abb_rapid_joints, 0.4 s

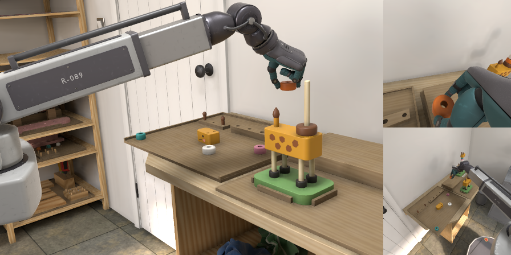R joints 9 103 130 6 -59 28, 783 -60 221, 21 35 -91, 87 -50 1, 16, tips 15 20 122, 15 70 123, 7 32 70, -8 29 65, -17 31 57. Torso joints 623. Base. Camera 102 -1016 447, 37 89 -27, 91 -40 -6
MoveAbsJ [8.5,102.6,129.7,5.7,-59.3,28.4], vmax, fine, tool0;
g_MoveTo 15.6;
Set_thumb [15.0,20.2,121.5];
Set_index [15.4,69.6,122.9];
Set_middle [7.0,32.1,70.1];
Set_ring [-8.2,28.8,64.7];
Set_little [-16.9,31.4,56.6];
Set_torso [622.6];
Set_base [0.0,0.0,0.0];

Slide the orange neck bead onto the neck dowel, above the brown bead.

MoveAbsJ [18.8,107.6,124.5,14.3,-66.4,16.2], vmax, fine, tool0;
g_MoveTo 1.0;
Set_thumb [17.1,38.0,116.9];
Set_index [17.7,51.1,118.9];
Set_middle [6.9,31.9,70.1];
Set_ring [-8.6,29.1,63.5];
Set_little [-16.5,31.2,57.6];
Set_base [-0.1,-0.1,0.0];
